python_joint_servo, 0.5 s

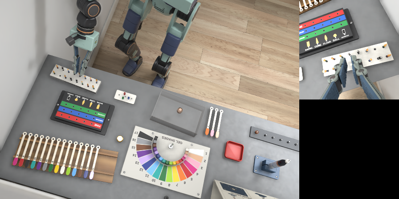R joints 36 41 24 120 4 -4 -37, 565 -79 80, 49 10 -87, 21 -98 1, 13. Torso joints 396. Base. Camera 942 356 1161, -37 -10 -92, -53 84 11
arm.servo_j([0.626, 0.713, 0.426, 2.090, 0.068, -0.068, -0.645])
arm.gripper.move(0.013)
torso.move(0.396)
base.move(0.000, 0.000, 0.000)

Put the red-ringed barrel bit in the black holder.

arm.servo_j([0.621, 0.788, 0.411, 2.073, 0.049, -0.120, -0.656])
